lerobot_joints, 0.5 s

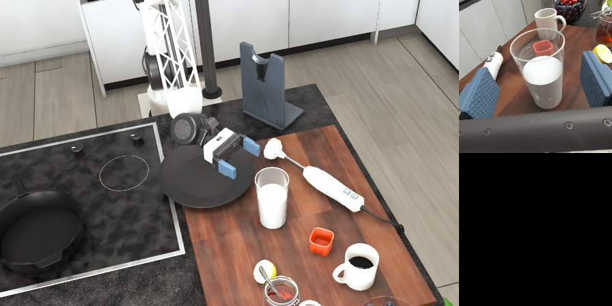R joints -1 -14 45 99 128 48 37, 814 119 212, 80 60 -8, 60 -80 0, 94. Camera 1868 -101 1283, -71 12 -69, 23 97 -7
{"j1.pos": -0.6, "j2.pos": -13.6, "j3.pos": 44.7, "j4.pos": 99.2, "j5.pos": 127.7, "j6.pos": 48.2, "j7.pos": 37.4, "grip.pos": 100}

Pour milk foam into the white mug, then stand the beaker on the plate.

{"j1.pos": -2.5, "j2.pos": -8.3, "j3.pos": 45.9, "j4.pos": 96.7, "j5.pos": 127.5, "j6.pos": 44.2, "j7.pos": 35.5, "grip.pos": 100}
